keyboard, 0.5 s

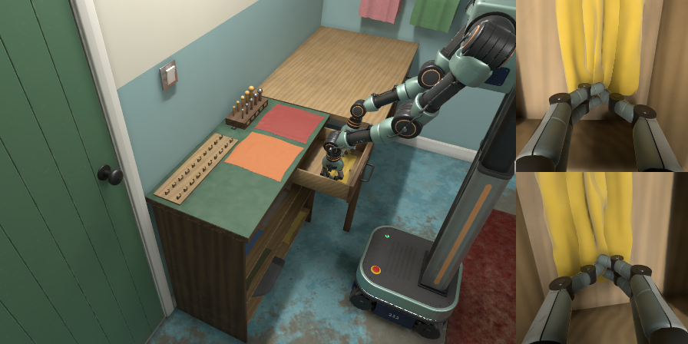R 410 1126 1434, -19 97 -11, -88 -12 46, 0, tips 0 -5 144, 12 2 145, -12 7 147. L 330 1120 1241, 11 98 17, 89 -2 -46, 0, tips 0 5 144, 12 -4 145, -12 -8 146. Base. Camera 1828, 0 66 75, 100 -1 0

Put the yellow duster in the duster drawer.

R> d6 f1 s3 k1 l2 z20 thumb 0 -18 3 index 0 15 2 middle 0 17 3 L> d10 s6 k2 e1 l3
